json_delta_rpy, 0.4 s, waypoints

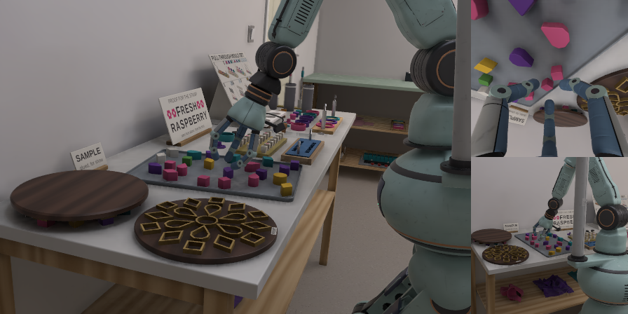R 398 202 72, 33 22 -92, -31 94 11, 38, tips 0 -27 146, 23 14 146, -23 13 146. Base. Camera -58 1112 365, 41 -87 -27, -89 -44 5

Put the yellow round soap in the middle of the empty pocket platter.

{"arm": {"position": {"x": -98.6, "y": -90.0, "z": -3.8}, "rotation": {"roll": -12.5, "pitch": 18.2, "yaw": -20.0}, "grip": 0.28, "thumb": {"thumb_x": 0.0, "thumb_y": -1.0, "thumb_z": 0.0}, "index": {"index_x": 1.3, "index_y": 0.0, "index_z": 0.0}, "middle": {"middle_x": -1.0, "middle_y": 1.0, "middle_z": -0.3}}, "base": {"forward": -0.1, "left": 0.0, "turn_left": 0.0}}
